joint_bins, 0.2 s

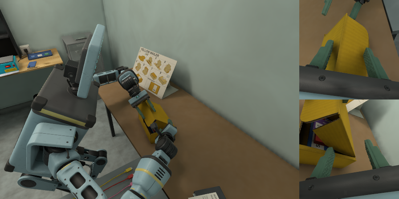R joints 104 55 -65 107 125 -40 -101, 565 -113 129, 22 92 -32, 63 11 77, 60. L joints 117 36 -70 127 63 -59 2, 493 -19 151, 42 -71 -57, -88 -16 -44, 60. Torso joints 244. Base. Camera 386 -755 783, 12 80 -59, 98 -17 -3

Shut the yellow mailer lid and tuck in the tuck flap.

142 110 124 87 140 103 124 139 128 128 128 128 127 128 128 138 129 128 128 128
